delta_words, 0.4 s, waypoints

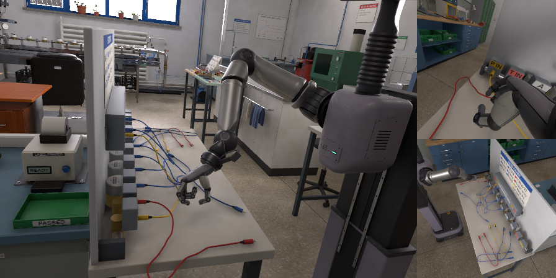R 6 414 662, 12 87 -48, -97 0 -24, 13, tips 14 22 90, 14 57 92, 5 37 62, -8 34 55. Base. Camera 1352, 3 32 95, 99 -10 0

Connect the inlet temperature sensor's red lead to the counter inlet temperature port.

R right 49 down 15 near 14 ccw 28 tipright 1 open 1t500499500i500501500m500500500r500500500 B500500500
